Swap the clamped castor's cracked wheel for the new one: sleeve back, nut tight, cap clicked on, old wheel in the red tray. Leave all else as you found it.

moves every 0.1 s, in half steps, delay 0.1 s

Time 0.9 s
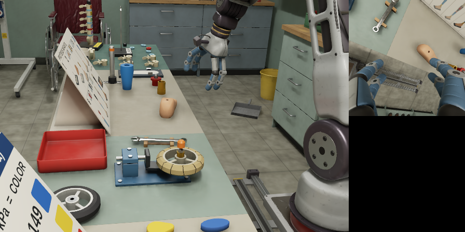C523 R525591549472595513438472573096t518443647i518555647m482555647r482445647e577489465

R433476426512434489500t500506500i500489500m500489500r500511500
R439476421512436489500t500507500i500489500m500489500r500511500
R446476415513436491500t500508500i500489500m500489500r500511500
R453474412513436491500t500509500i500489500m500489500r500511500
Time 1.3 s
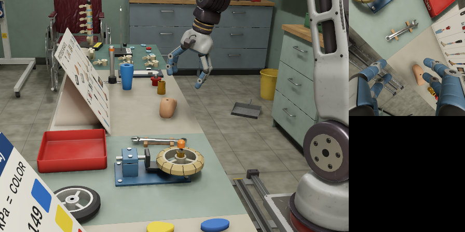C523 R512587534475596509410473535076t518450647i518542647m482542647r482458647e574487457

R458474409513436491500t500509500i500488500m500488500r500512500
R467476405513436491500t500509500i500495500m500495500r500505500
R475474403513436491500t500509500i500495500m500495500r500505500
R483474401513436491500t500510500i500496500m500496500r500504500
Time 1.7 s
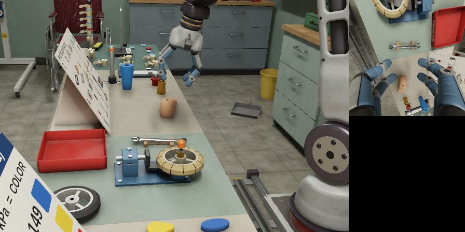C523 R504582515478597508403479489054t518461647i518532647m482532647r482468647e576484447

R492476401513436491500t500505500
R502476398513434491500t500506500
R509478399513434491500t500504499i500494499m500494499r500506499
R516480400513436491500t500510497i500486496m500486496r500514496
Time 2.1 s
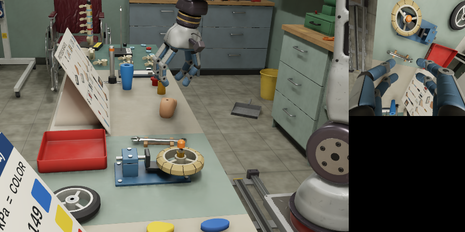C523 R503577495480598509417488445042t518470647i518528647m482528647r482472647e583482436

R521484409512442492500t500501500i500501500m500501500r500499500
R524488423510448493500
R519492445506462495500
R513496464504474495500t500499500
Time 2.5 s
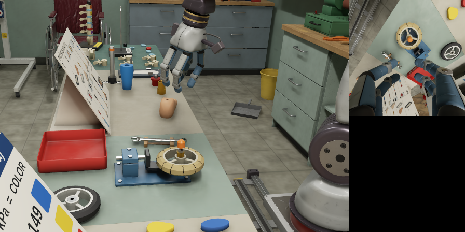C523 R507574477482598510445498417038t518472647i518526647m482526647r482474647e594481427

R506498481i500501500m500501500r500499500
R503500492500494500500
hold
R501500502500500500500
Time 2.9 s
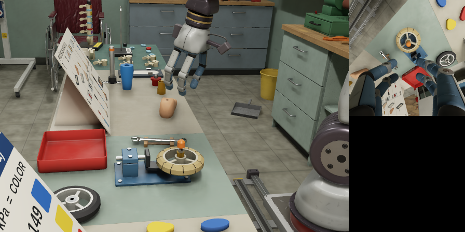C523 R509573474482598510453500412040t518472646i518528647m482528647r482472647e598482425

hold
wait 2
R497510499e498510501
R497526499e497528499
R499544498e496542497
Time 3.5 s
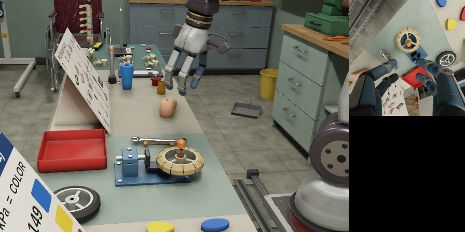C523 R509574474482598510452500412040t518472646i518528647m482528647r482472647e598482425

R500552500e496546497
R500552500e497546499
R501552502e497546499
R503546501e499546498
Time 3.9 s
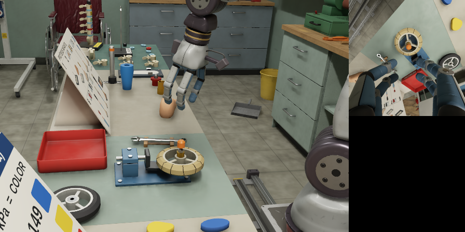C523 R508584474482598510452500412040t518472646i518528647m482528647r482472647e597491425

R500538500e501544497
R500522500e505538497
R500508500
hold
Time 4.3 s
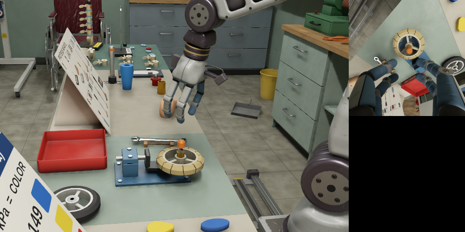C523 R508592474482598510452500412040t518472646i518528647m482528647r482472647e597500424

hold
hold
hold
R500522496503500505500t500501500i500498500m500498500r500502500
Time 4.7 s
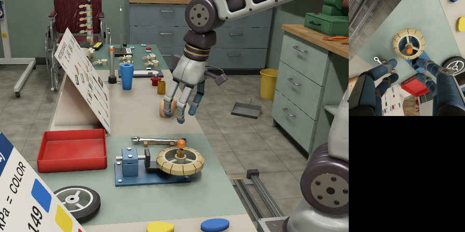C523 R509592474482598510452500412040t518472646i518528647m482528647r482472647e598500424

R500544491505498511500t500503500i500494499m500494499r500506499
R500560487507498514500t500510498i500485496m500485496r500515496
R499560489507498514500t500501500i500498500m500498500r500502500
R496550493505498511500i500504501m500504501r500496501
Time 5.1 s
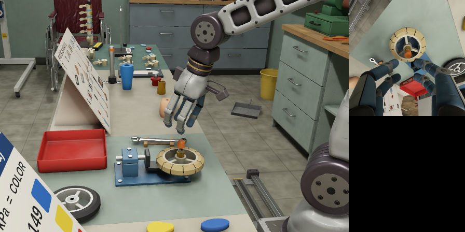C523 R508600472475596513453500412025t518478646i518519645m482519645r482481645e599500423

R495538498t500499501i500503502m500503502r500497502
R492532502501500502500t500504501i500496501m500496501r500504501
R491530505i500495500m500495500r500505500
R495518503t500505500i500495500m500495500r500505500
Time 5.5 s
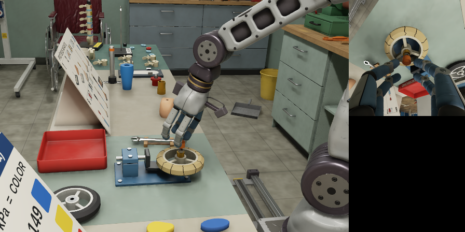C523 R507608472472595515454500411027t518478647i518521647m482521647r482479647e597500425

R498508501t500506500i500494500m500494500r500506500
Rt500506500
Rt500505500i500494500m500495500r500505500
Rt500500499i500500499m500494500r500506500
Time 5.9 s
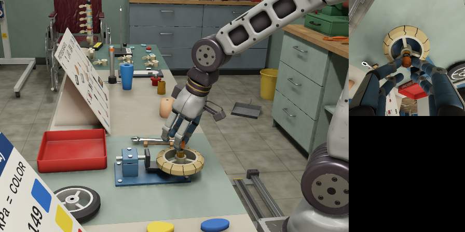C523 R506610472472595515454500411017t518483647i518516647m482515647r482485647e595500426

Ri500500499m500494500r500506500
Rt500500499m500494500r500506500
Rm500494500r500506500
Rt500508497i500487495m500488494r500512494
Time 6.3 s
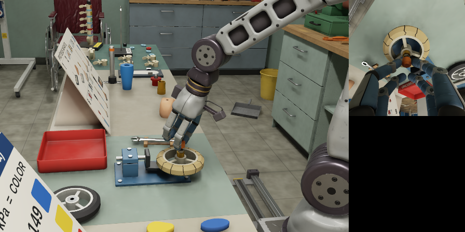C523 R506610472472595515454500411018t518483647i518517647m482508647r482492647e595500426

Rt500527486i500462478m500465475r500535475
Rt500540472i500447455m500452451r500548451
Rt500543467i500445447m500450444r500550444
Rm500450446r500550446
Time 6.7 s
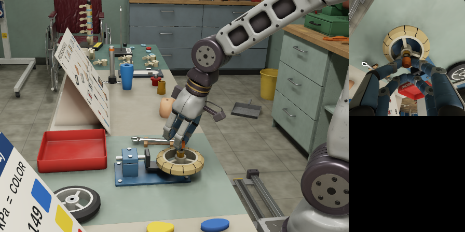C523 R506610472472595515453500411012t519486645i518514646m482504644r482496644e595500426

hold
Rt500541469
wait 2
R500488500
R500482500
R502478499
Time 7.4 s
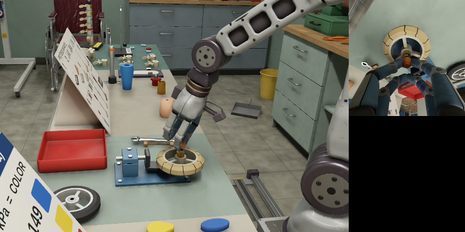C523 R506610472471595515454500411012t519487645i518514645m482504644r482496644e595500426

R500482500
R490480512
R480478523
R471486535
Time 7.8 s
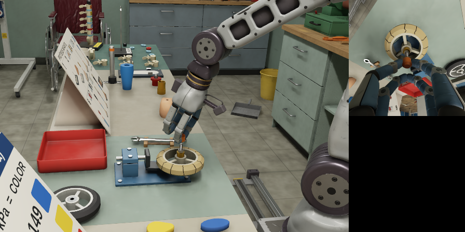C523 R506605473471595515454500411012t519487644i518514645m482504644r482496644e596500425

R467494537
R477500525
R492500511
hold
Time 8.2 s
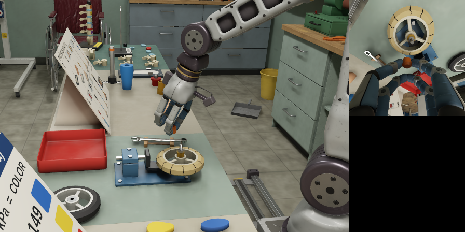C523 R500604479472595515454500411012t519487644i518514645m482504644r482496644e590500428

hold
hold
R488486511500502500500
R470472524500504500500
R444478549500506500500
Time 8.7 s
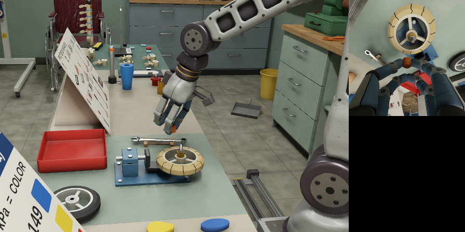C523 R500603480472595515453500412012t519487644i518514645m482504644r482496644e590500429

R428500566500508500500
R428530566501508502500t499540470
R445552550501508502500
R467572528
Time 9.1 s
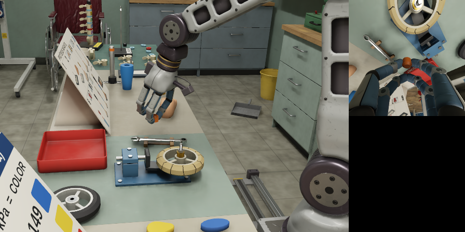C523 R487602492473595516449500414012t519487644i518514645m482504644r482496644e576501437

R484582513
R497586504
R500586500
R500572500
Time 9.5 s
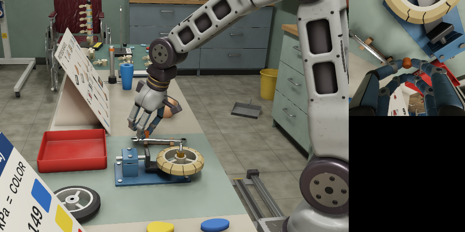C523 R482618495473595517447500415012t517487644i518514645m482504644r482496644e565505444

R500554500
R502538499
R500526500
R500514500
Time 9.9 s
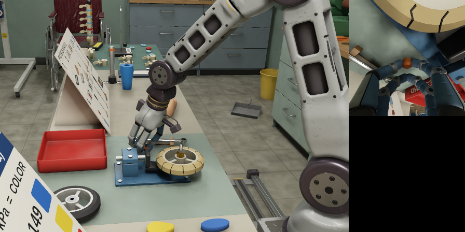C523 R482630495472595517447500415012t517487644i518514645m482504644r482496644e559507448

Rt501532480i500453464m500457463r500543463
Rt500512495i500480492m500482491r500518491
Rt500499500i500500501m500499500r500501500
Rm500500499r500500499
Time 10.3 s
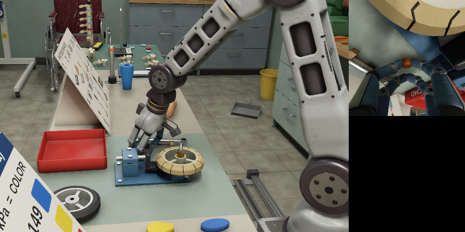C523 R482632495472595517447500415012t518486645i518515646m482505645r482495645e558508448

Rt500500499i500500499m500500499r500500499
Rt500501499i500501499m500500499r500500499
Rt500499499i500502499m500501499r500499499
Rt500494500i500506499m500507500r500493500
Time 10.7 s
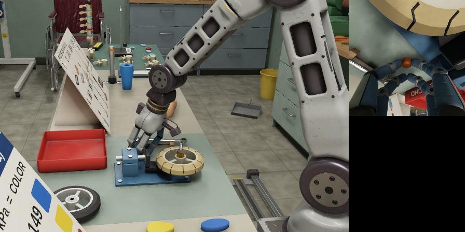C523 R482632495472595517447500415017t517483645i518517646m482507645r482493645e558507448

Rt501491501i500506500m500512501r500488501
Rt501493502i500504501m500512502r500488502
Rt501498501i500501501m500509501r500491501
Rt500501501r500495501
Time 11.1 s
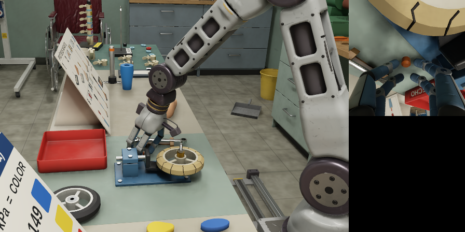C523 R482632495472595517447500415031t518476646i518522646m482517646r482483646e558507448

Rt500500501
Rt500503500
Rt500507498i500489497m500490497r500510497
Rt500512496i500482494m500483494r500517494
R500486500t500500501i500501501m500502501r500498501
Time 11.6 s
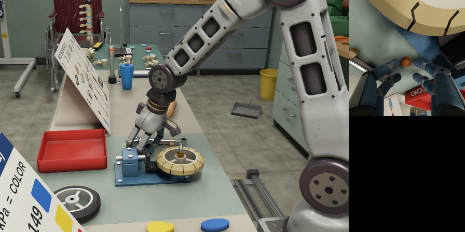C523 R482631495472595517447500415026t518479646i518520646m482520646r482480646e558507448

R500462500t500496502i500507502r500492502
R505436504501496497500t500496502i500509503
R513424512501490493500i500505501r500495501
R528430528499478485500t500501500i500501500m500501500
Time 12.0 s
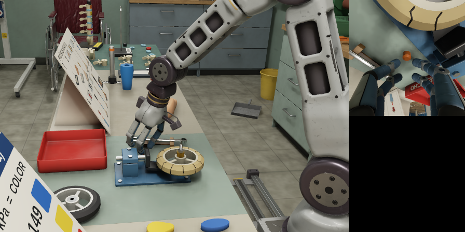C523 R483627495472595517447500415024t518479647i518519646m482519646r482482646e562506446

R548448550496462475500
R564472568494450470500
R572490575490442467500i500499500
R566514567489446470500
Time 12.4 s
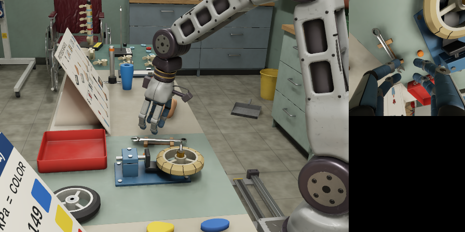C523 R492614504484598510470504405026t518479647i518522647m482521646r482479647e566505448

R551534552491458478500
R532548533495474485500
R515552517498486492500
R505542506
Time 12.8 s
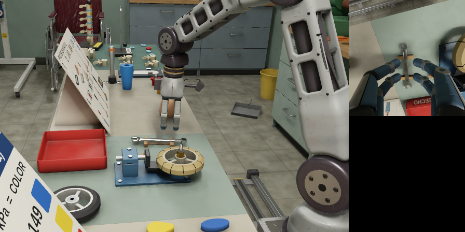C523 R503619515499600500500500400026t518479647i518521647m482521646r482479647e561509457

hold
R500504500500500500500
hold
hold
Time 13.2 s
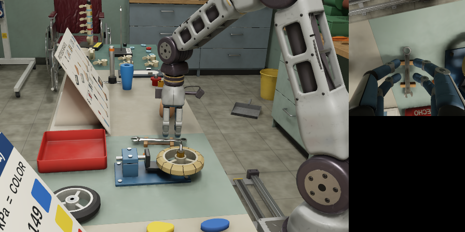C523 R504624516500600500503500400026t518479647i518521647m482521646r482479647e559510460

R500522500
R501542497
R501546497500498500500
R499532498
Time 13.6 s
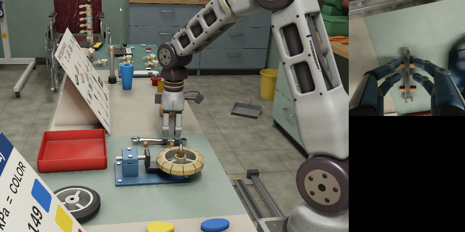C523 R504630516500600500503500400026t518479647i518521647m482521646r482479647e558511461

R500520500
R500514500
R500508500
R500508500t500499500
hold
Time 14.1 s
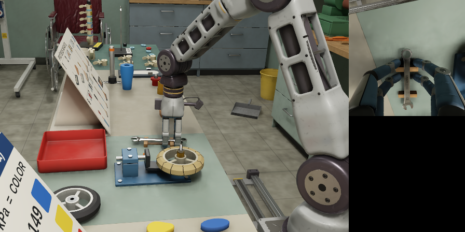C523 R504633516500600500503500400026t518480646i518521646m482521646r482479646e556512463

hold
R500502500
R500498500
R500494500
R500490500
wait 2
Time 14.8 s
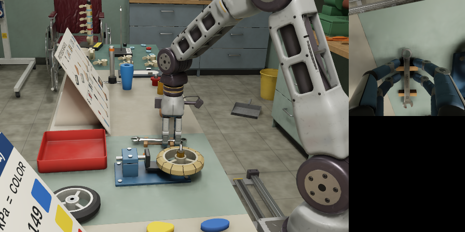C523 R504632516500600500503500400026t518479647i518521647m482521646r482479647e556512462

hold
Rt500502500i500498500m500499500r500502500
Rt500505500i500495500m500496500r500505500
Rt500505500i500495500r500505500
Rt500505500i500495500m500496500r500505500
Rt500505500i500495500m500496500r500505500
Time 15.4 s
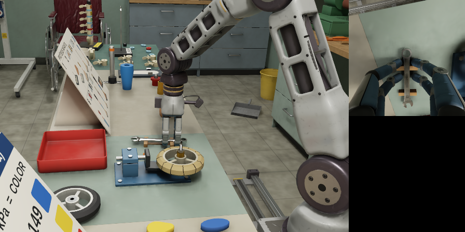C523 R504632516500600500503500400017t518483647i518517647m482518646r482483647e556512462

Rt500505500i500495500m500496500r500505500
Rt500505500i500495500m500496500r500505500
Rt500501500i500499500m500496500r500506500
Rt500501499i500498499m500499500r500502499
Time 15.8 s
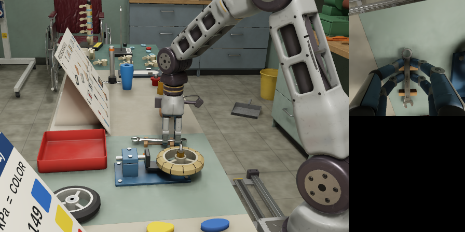C523 R504632516500600500503500400010t518488647i518514647m482514647r482487647e556512462

Rt500505498i500492497m500495498r500506497
Rt500509497i500487495m500490496r500511495
Rt500509497i500486495m500488495r500512495
hold
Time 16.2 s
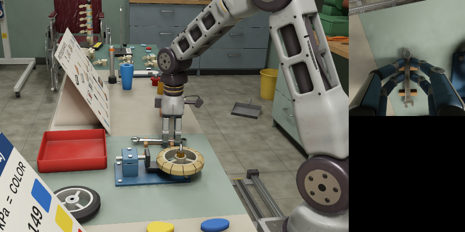C523 R504632516500600500503500400008t518488647i518513647m482513646r482488647e556512462

Rt500508496
hold
hold
R500496500t500512495i500482492m500484493r500516493
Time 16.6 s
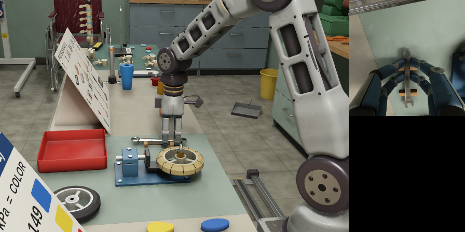C523 R504632516500600500503500400008t518489646i518512647m482513646r482488646e556512462

R500494500t500514494i500480490m500482491r500519491
R500490500m500481491
R500486500i500480490
R500482500m500482492
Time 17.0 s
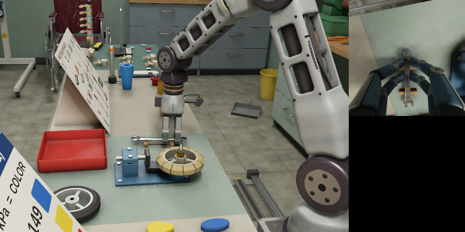C523 R504631516500600500503500400007t518489646i518512646m482512646r482489646e557512462

R500484500
R500490500
hold
hold
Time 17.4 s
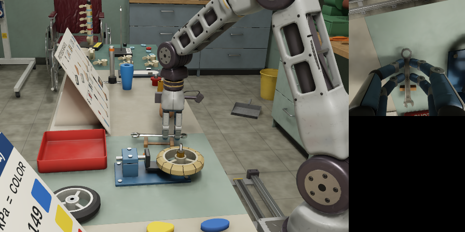C523 R504628516500600500503500400007t518489646i518512646m482512646r482489646e558511461

hold
R500472500
R502444499
R501418497500502500500
R498414492500508500500
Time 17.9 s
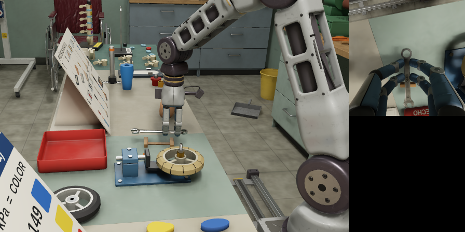C523 R504623516500600500503500400007t518489646i518512646m482512646r482489646e560510459

R495426469500526500500
R491448442500550500500
R487472421498566501500
R487490412498574501500
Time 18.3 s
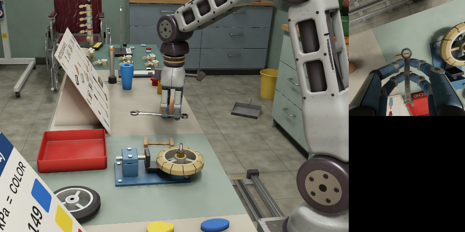C523 R503608510500600500485500401007t518489646i518512646m482512646r482489646e565506451

R486500411498578501500
R485500409499578498500
R486498411500578500500
R486500411498578501500
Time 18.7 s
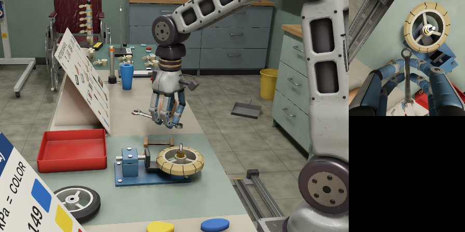C523 R500607492500600500437500422007t518489646i518512646m482512646r482489646e569503443

R486500411498578501500
R483500410498578501500
R486500411498578501500
R486500411498578501500
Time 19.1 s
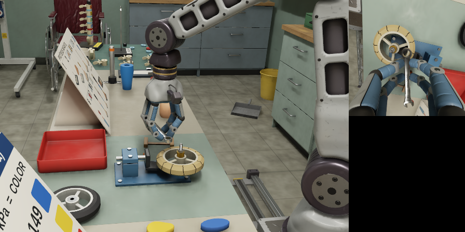C523 R497607474500600501406500466007t518489646i518512646m482512646r482489646e573502436

R486500411497578499500
R486498411497578499500
R487498412500576500500
R488502419500572500500
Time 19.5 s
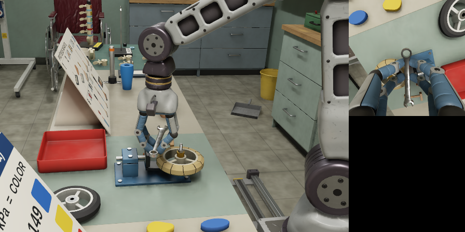C523 R494607455500600500402500519007t518489646i518512646m482512646r482489646e575501432

R491514437498558501500
R494526458498540501500
R497536481498522501500
R500538496
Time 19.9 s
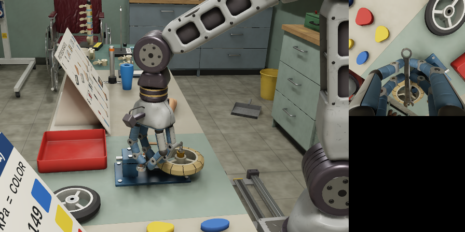C523 R492610442500600500418499557007t518489646i518512646m482512646r482489646e574501430

R501526502
hold
hold
hold
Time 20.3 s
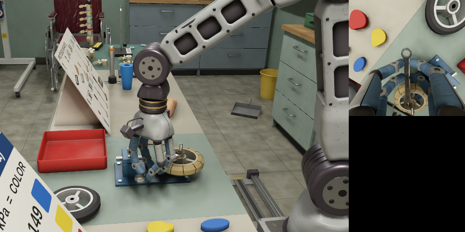C523 R492615442499600500420500560007t518489646i518512646m482512646r482489646e572502430

R502500508
R504500516
R505500518502500499500
R504500516
R504500512
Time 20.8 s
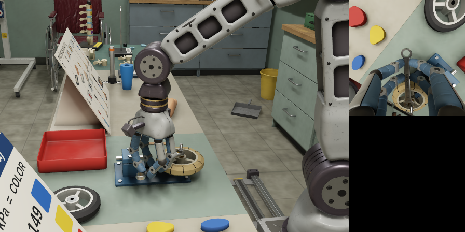C523 R493615444500600500420500560007t518489646i518512646m482512646r482489646e572502431

R505500511
R504498507
Ri500481492
hold
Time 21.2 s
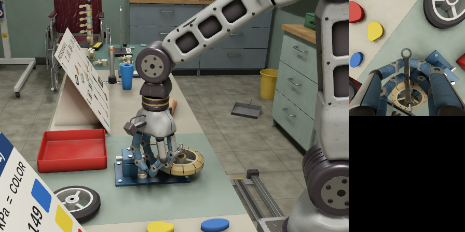C523 R494615446500600500420500560007t518489647i518512646m482512646r482489646e572502431

hold
R500502504t500516492i500479489m500479490r500521489
R502504508i500478489
R506502504500494500500r500522489
